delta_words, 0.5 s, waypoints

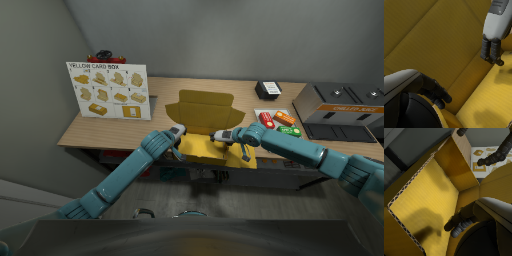R 145 624 361, 11 95 29, -93 0 36, 64, tips 15 7 124, 21 86 125, 4 86 125. L -53 556 328, 2 99 15, -34 14 -93, 65, tips 15 -7 125, 21 -87 126, 4 -87 125. Base. Head 0 54. Camera 1430, 0 81 58, 100 0 0

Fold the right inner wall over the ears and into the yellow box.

R right 16 up 70 near 27 tipnear 2 cw 9 tipleft 7 open 1t500499500i500500500m500500500 L right 26 down 6 away 22 tipnear 4 cw 20 tipleft 2 open 1t500501500i500500500m500500500
